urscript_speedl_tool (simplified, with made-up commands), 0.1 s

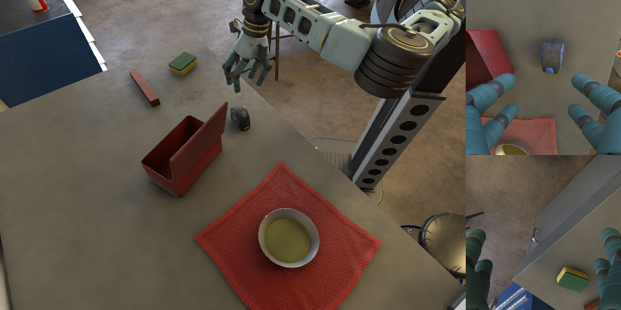R 52 448 937, 0 100 0, -20 0 -98, 112, tips 19 -66 131, 19 66 131, -19 66 131, -19 -66 131. L 12 501 592, -18 98 -12, 81 21 55, 55, tips 19 36 131, 19 -36 131, -19 -36 131, -19 36 131. Camera 676, -3 82 57, 100 4 0

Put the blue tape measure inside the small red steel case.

right: speedl(in_tool([0.000, 0.000, 0.000, 0.00, 0.00, 0.00]), a=5)
right: rq_move(0)
right: set_thumb([0.000, 0.000, 0.000])
right: set_index([0.000, 0.000, 0.000])
right: set_middle([0.000, 0.000, 0.000])
right: set_ring([0.000, 0.000, 0.000])
left: speedl(in_tool([0.011, 0.012, 0.062, -0.09, -0.07, -0.01]), a=5)
left: rq_move(128)
left: set_thumb([0.000, 0.000, 0.000])
left: set_index([0.000, 0.000, 0.000])
left: set_middle([0.000, 0.000, 0.000])
left: set_ring([0.000, 0.000, 0.000])
